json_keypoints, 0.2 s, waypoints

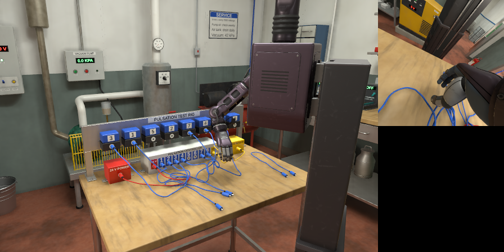R 312 -295 932, -2 -12 -99, -67 74 -8, 29, tips 13 19 104, 18 60 106, 3 60 105, -11 60 102, -23 61 92. Base. Camera -117 777 1414, 49 -83 -28, -86 -51 0
{"arm": {"points": [314.2, -279.8, 1050.9, 328.0, -312.7, 933.8, 295.2, -276.8, 930.0], "thumb": [13.0, 18.6, 104.2], "index": [17.5, 59.9, 105.5], "middle": [3.1, 60.0, 105.3], "ring": [-10.5, 59.6, 101.9], "little": [-23.0, 61.5, 91.5]}, "base": [0.0, 0.0, 0.000]}

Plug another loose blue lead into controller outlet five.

{"arm": {"points": [299.9, -261.7, 1037.9, 299.6, -292.9, 919.4, 278.6, -247.9, 918.0], "thumb": [13.0, 18.4, 104.2], "index": [17.5, 61.3, 105.2], "middle": [2.4, 59.9, 105.1], "ring": [-10.6, 59.7, 101.9]}, "base": [0.2, 0.3, 0.000]}
